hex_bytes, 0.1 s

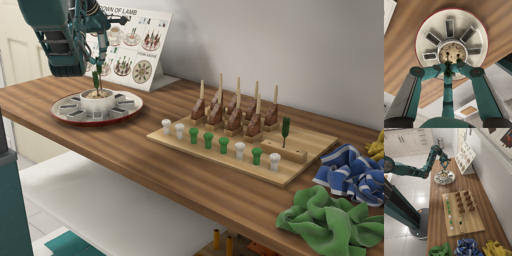R -302 383 1425, 1 100 -1, -42 0 -91, 10, tips 0 -14 151, 12 7 152, -11 6 152. Base. Camera 1415, 0 40 92, 100 1 0

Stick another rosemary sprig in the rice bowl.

801801823800800800FFF800800800800800800800800800800800800
